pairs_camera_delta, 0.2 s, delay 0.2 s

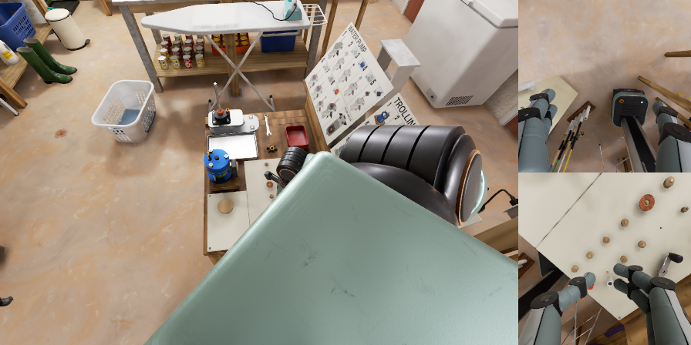R 86 107 820, 0 54 84, 54 -70 46, 24, tips 0 -21 145, 12 20 146, -12 20 147. L -599 326 489, 0 55 84, 64 -64 42, 126, tips 0 75 145, 12 -74 147, -12 -74 147. Base. Head -50 57. Camera 1674, 0 -55 -84

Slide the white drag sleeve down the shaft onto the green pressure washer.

R: position x=+55 y=+49 z=+25 rotation rx=-0.1 ry=-6.6 rz=-10.2 grip=+1 thumb thumb_x=+0 thumb_y=+1 thumb_z=+0 index index_x=+0 index_y=+1 index_z=+0 middle middle_x=+0 middle_y=+0 middle_z=+0 | L: position x=-1 y=+0 z=+0 | base forward=+0 left=+0 turn_left=+0.0
